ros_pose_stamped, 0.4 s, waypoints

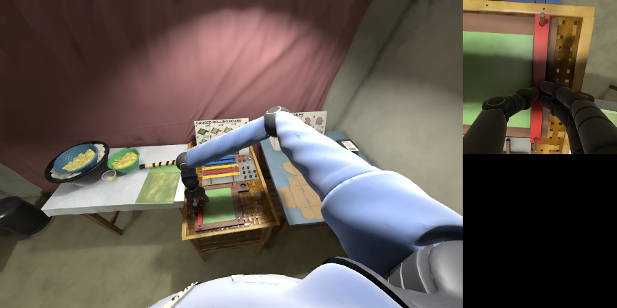R 594 113 59, -1 -1 -100, 1 100 -1, 2, tips 0 -14 177, 15 11 178, -15 11 178. Base. Camera 138 -15 935, 69 -11 -72, -16 -99 0
pose: {position: {x: 0.5936, y: 0.1129, z: 0.0593}, orientation: {x: -0.007, y: -1.000, z: 0.003, w: 0.004}}
gripper: {position: 0.0020}
thumb: {thumb_x: 0.0000, thumb_y: -0.0136, thumb_z: 0.1765}
index: {index_x: 0.0152, index_y: 0.0108, index_z: 0.1783}
middle: {middle_x: -0.0152, middle_y: 0.0109, middle_z: 0.1782}
base: {forward: 0.0000, left: 0.0000, turn_left: 0.000}

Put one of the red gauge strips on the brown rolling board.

pose: {position: {x: 0.5935, y: 0.1134, z: 0.0449}, orientation: {x: -0.007, y: -1.000, z: 0.002, w: 0.003}}
gripper: {position: 0.0071}
thumb: {thumb_x: 0.0000, thumb_y: -0.0167, thumb_z: 0.1765}
index: {index_x: 0.0152, index_y: 0.0148, index_z: 0.1782}
middle: {middle_x: -0.0152, middle_y: 0.0149, middle_z: 0.1781}
base: {forward: 0.0003, left: 0.0000, turn_left: 0.000}
